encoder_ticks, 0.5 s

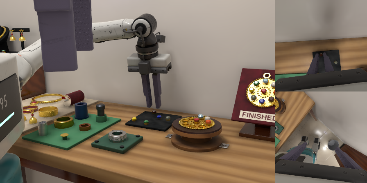R joints 161 37 -112 88 -35 115 -127, 309 -207 303, 0 0 -100, 0 -100 0, 128. L joints 136 69 -126 98 -86 95 -94, 451 461 45, 11 19 -98, 88 -47 1, 20. Torso joints 212. Base. Camera 357 -511 331, 4 97 -24, 100 -5 -3
3880,2468,774,3053,1654,3358,605,128,3599,2829,619,3169,1070,3129,982,20,212,0,0,2048

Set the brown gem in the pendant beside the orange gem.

3880,2468,774,3053,1654,3358,605,128,3591,2832,617,3172,1062,3123,985,20,212,0,0,2048
